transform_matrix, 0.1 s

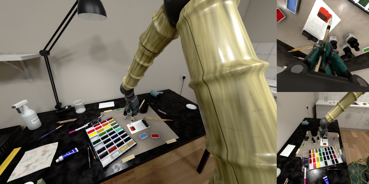R 738 -213 111, 17 -30 -94, 87 49 0, 10. Base. Camera 138 -30 561, 86 -29 -42, -32 -95 0
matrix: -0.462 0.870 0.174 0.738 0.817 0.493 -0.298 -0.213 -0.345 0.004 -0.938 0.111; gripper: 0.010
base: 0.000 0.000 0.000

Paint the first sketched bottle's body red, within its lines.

matrix: -0.461 0.869 0.178 0.738 0.816 0.494 -0.301 -0.212 -0.349 0.006 -0.937 0.109; gripper: 0.000
